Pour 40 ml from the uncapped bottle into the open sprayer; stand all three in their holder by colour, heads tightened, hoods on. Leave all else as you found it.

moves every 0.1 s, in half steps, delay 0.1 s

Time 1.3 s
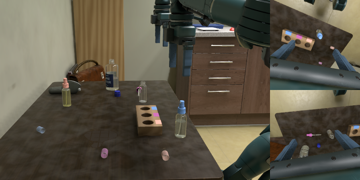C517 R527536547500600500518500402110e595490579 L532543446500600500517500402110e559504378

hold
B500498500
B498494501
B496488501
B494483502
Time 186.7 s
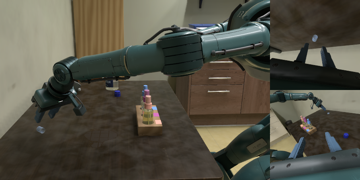C517 R533551549448526419416500554058e632520613 L430579444451577542435500424036e522520387

hold
hold
hold
hold
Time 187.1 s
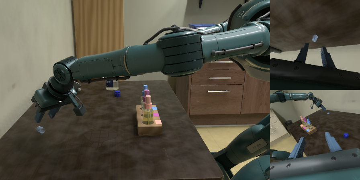C517 R533551549448526419416500554058e632520613 L430579444451577542435500424036e522520387

hold
hold
hold
hold
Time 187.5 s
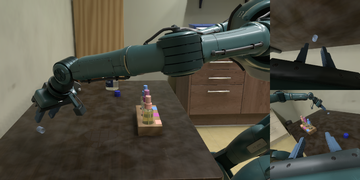C517 R533551549448526419416500554058e632520613 L430579444451577542435500424036e522520387

hold
hold
hold
hold
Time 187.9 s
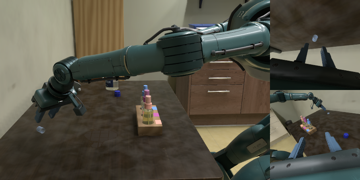C517 R533551549448526419416500554058e632520613 L430579444451577542435500424036e522520387

hold
hold
hold
hold
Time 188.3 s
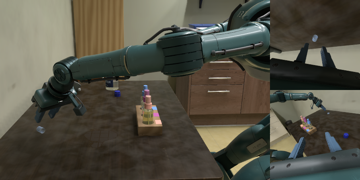C517 R533551549448526419416500554058e632520613 L430579444451577542435500424036e522520387

hold
hold
hold
hold
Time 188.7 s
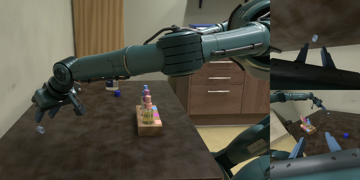C517 R533551549448526419416500554058e632520613 L430579444451577542435500424036e522520387

hold
hold
hold
hold
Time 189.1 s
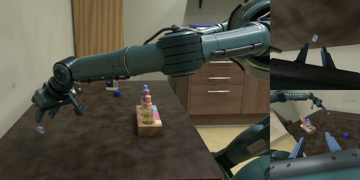C517 R533551549448526419416500554058e632520613 L430579444451577542435500424036e522520387

hold
hold
hold
hold
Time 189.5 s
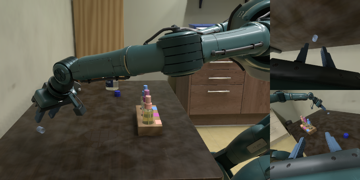C517 R533551549448526419416500554058e632520613 L430579444451577542435500424036e522520387

hold
hold
L497508505
L491518509
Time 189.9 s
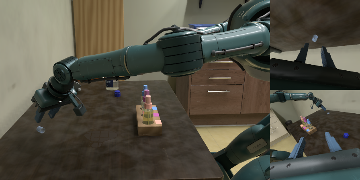C517 R533551549448526419416500554058e632520613 L430579444451577542435500424036e522520387

L486534516
L481542519500498500500
L481544519
L480540517
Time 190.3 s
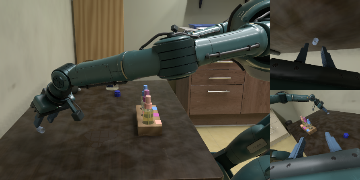C517 R533551549448526419416500554058e632520613 L427586448451577542435500424036e519525394

L488532512
L491518507
L496506503
hold
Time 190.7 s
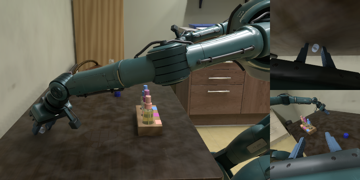C517 R533551549448526419416500554058e632520613 L424591450451577541435500424036e518528398

hold
L500502498500500500478
hold
hold
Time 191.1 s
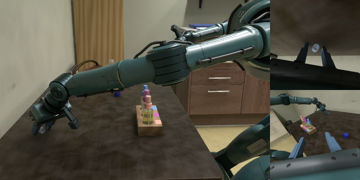C517 R533551549448526419416500554058e632520613 L424591450451577542436500424036e518528398

hold
hold
hold
L500500500500500500496
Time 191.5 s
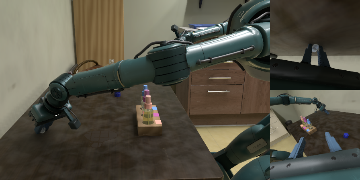C517 R533551549448526419416500554058e633520613 L424591450451577541436500424017e518528398

hold
hold
hold
hold
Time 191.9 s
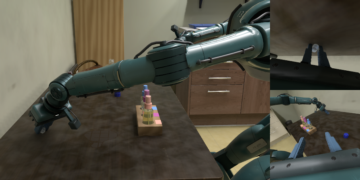C517 R533551549448526419416500554058e632520613 L424591450451577542436500424017e518528398

hold
hold
L500490500
L500478500
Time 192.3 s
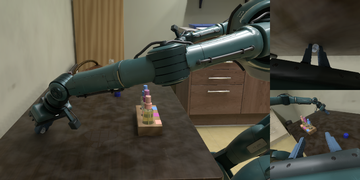C517 R533551549448526419416500554058e632520613 L424591450451577541436500424017e518528398

L500460500
L500450502
L500450502
L500462500
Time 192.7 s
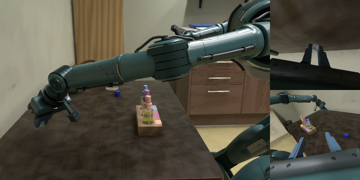C517 R533551549448526419416500554058e632520613 L424584450451577541436500423017e518524396

L498478500
hold
hold
L500500500
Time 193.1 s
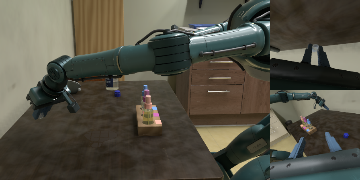C517 R533551549448526419416500554058e632520613 L424579450451577541436500424017e518522396

hold
hold
hold
B500501499
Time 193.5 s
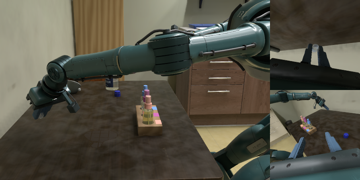C517 R533551549448526419416500554058e632520613 L424579450451577541436500424017e518522395

B498505495
B494513487
B490521478
B487528470
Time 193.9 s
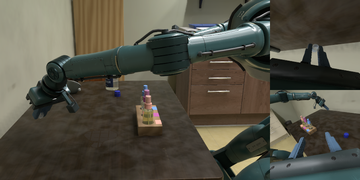C517 R535551548447526419417500555058e635520610 L424579451452577542434500425017e517522395

B486532466
B486533465
B487531467
B488526472
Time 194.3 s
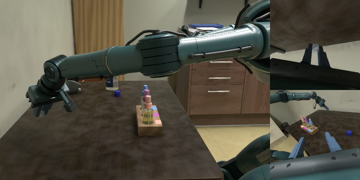C517 R543551542440526425422500563058e648520595 L424579455456577546428500431017e511522391

B491519480
B495510488
hold
hold
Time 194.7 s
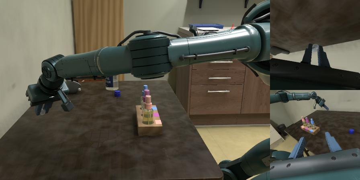C517 R548551537435526429426500568058e657520583 L424579458459577549423500436017e507522389

hold
hold
hold
hold
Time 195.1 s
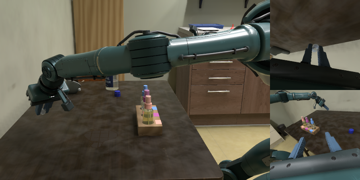C517 R548551537435526429426500567058e657520584 L424579458459577549423500436017e507522389

hold
hold
hold
hold
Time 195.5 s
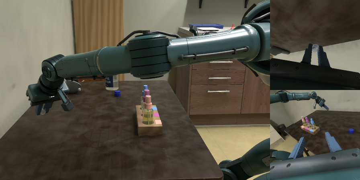C517 R548551537435526429426500567058e657520583 L424579458459577549423500436017e507522389

hold
hold
hold
hold
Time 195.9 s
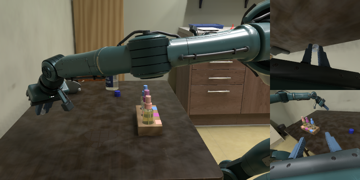C517 R548551537435526429426500567058e657520583 L424579458459577549423500436017e507522389

L510502497500510500500
L519504491500522500500
L536508481500538500500
L553512472500554498500
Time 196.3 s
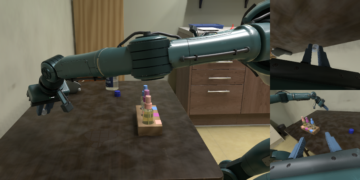C517 R548551537435526429426500567058e657520583 L425579458462577552419500441017e507523387

L568514464500572498500
L577516459500584500500
L586516453502590500500
L590518449500594498500
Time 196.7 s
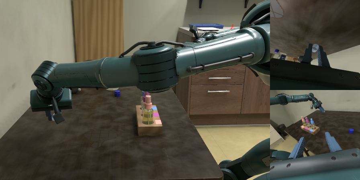C517 R548551537435526429426500567058e657520583 L438582451490577563401500484017e510527381

L587520447500592498500
L580522450500584498500
L562526457500566498500
L544528469498548498500
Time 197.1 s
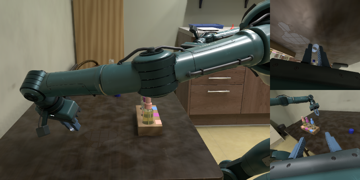C517 R548551537435526429426500567058e657520583 L457586439532576556414499551017e509530385

L524526484498526498500
L509520495
L502512498500502500500
hold
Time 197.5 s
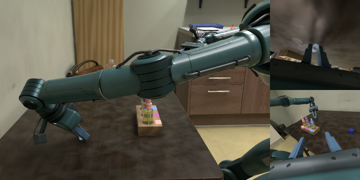C517 R548551537435526429426500567058e657520583 L461591436542576549423500564017e509532387

hold
hold
hold
hold
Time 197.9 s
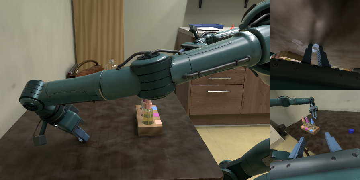C517 R548551537435526429426500567058e657520583 L461591436541576549424500565017e509532387

hold
hold
hold
hold
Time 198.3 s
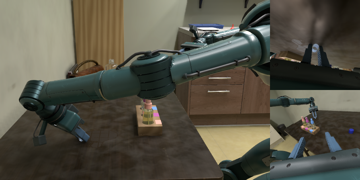C517 R548551537435526429426500567058e657520583 L461591436541576549424500564017e509532387

hold
hold
hold
L500502500500500500523
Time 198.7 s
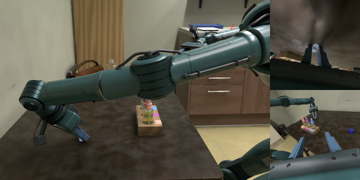C517 R548551537435526429426500567058e657520583 L461591436541576549424500564017e509532387

hold
hold
hold
hold
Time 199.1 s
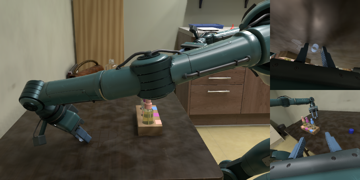C517 R548551537435526429426500567058e657520583 L461591436541576550423499564040e509532387

hold
L500498498
L497488494
L493474491498504502494
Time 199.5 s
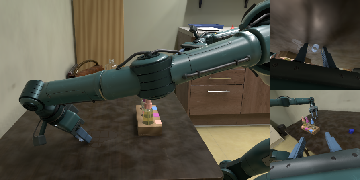C517 R548551537435526429426500567058e657520583 L461591436542576549424500565040e509532388

L492460489499516506500
L497456492498532512500
L506460501495554523500
L514466510494576529500
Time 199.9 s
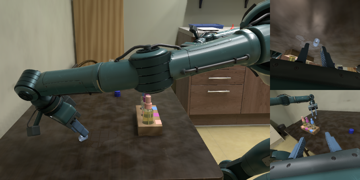C517 R548551537435526429426500567058e657520583 L460584434543579544431497573034e508528389

L518478514492592531500
L520486513492600531500
L518492512492604529500
L513494508491604523500
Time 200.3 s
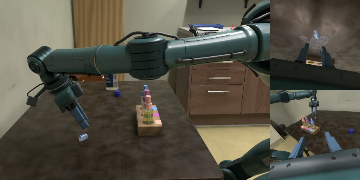C517 R548551537435526429426500567058e657520583 L464579436542590513488492599034e506522392

L511494506489606520500
L507494505486606516500
L505494505483606510500e498476512
L501494506481604507500
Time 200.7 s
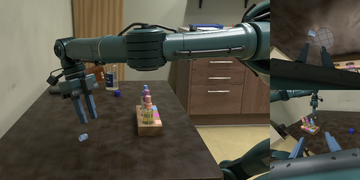C517 R548551537435526429426500567058e657521583 L466578437520595476568504574034e505517396

L499492506478604503500
L499494506474604500500
L499498508469602496500
L499502510467600495500
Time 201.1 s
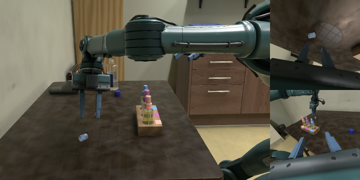C517 R548551537435526429426500567058e657521583 L466577438495590457598513515034e505514397

L500504512467592495500
L500506512469580494500
L499508510475558496500
L499506506483536496500
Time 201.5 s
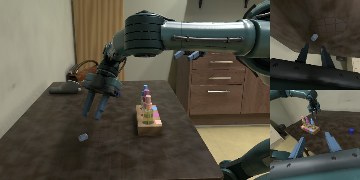C517 R548551537435526429426500567058e657521583 L466578441466580450586505449034e505512399

L500502502492518499500
hold
hold
hold
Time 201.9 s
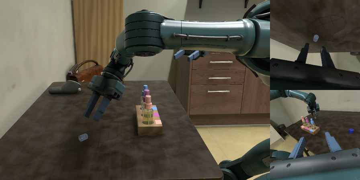C517 R548551537435526429426500567058e657521583 L466578441458576451576500435034e505512399

hold
hold
hold
hold
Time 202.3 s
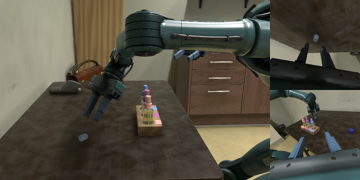C517 R548551537435526429426500567058e657521583 L466578441458576451576500435034e505512399

hold
hold
hold
hold
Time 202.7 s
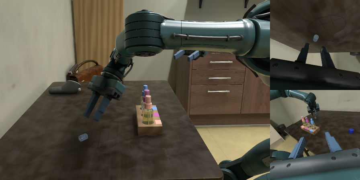C517 R548551537435526429426500567058e657521583 L466578441458576451576500435034e505512399

hold
hold
hold
hold
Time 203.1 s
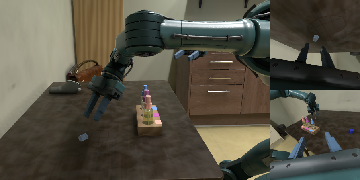C517 R548551537435526429426500567058e657521583 L466578441458576451576500435034e505512399

hold
hold
hold
hold
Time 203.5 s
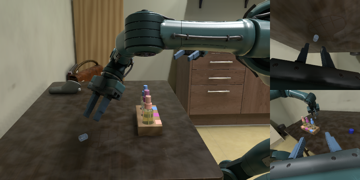C517 R548551537435526429426500567058e657521583 L466578441458576451576500435034e505512399

hold
hold
hold
hold
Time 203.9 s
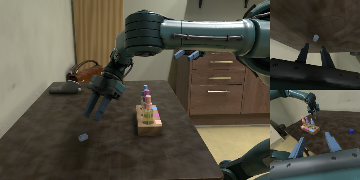C517 R548551537435526429426500567058e657521583 L466578441458576451576500435034e505512399

hold
hold
hold
hold
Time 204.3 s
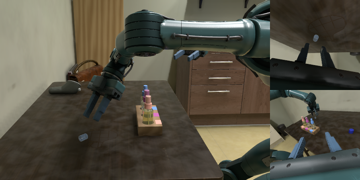C517 R548551537435526429426500567058e657521583 L466578441458576451576500435034e505512399

hold
hold
L497510494
L492520489
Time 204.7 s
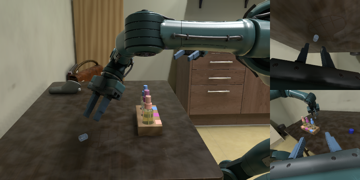C517 R548551537435526429426500567058e657521583 L466578441458576451576500435034e505512399

L487534482502500498500
L483544478
L482548476500502500500
L483542480
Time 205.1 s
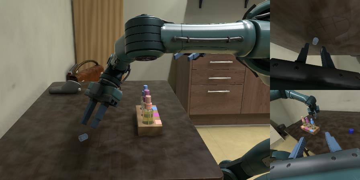C517 R548551537435526429426500567058e657521583 L464585438459577451576500435034e505515397

L488530486
L493518491
L497508496
hold
